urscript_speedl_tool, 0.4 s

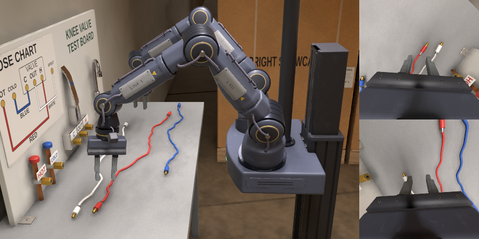R -197 600 1662, -1 98 21, 94 8 -34, 36. L -244 597 1038, -12 98 -16, -95 -15 -25, 36. Base. Camera 701, -1 38 93, 100 3 0

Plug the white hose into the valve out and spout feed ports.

speedl(in_tool([-0.100, -0.086, 0.001, -0.01, 0.46, -0.39]), a=5) # right
rq_move(172) # right
speedl(in_tool([-0.032, 0.113, 0.032, 0.08, 0.55, 0.46]), a=5) # left
rq_move(171) # left
set_base([0.000, 0.000, 0.000])
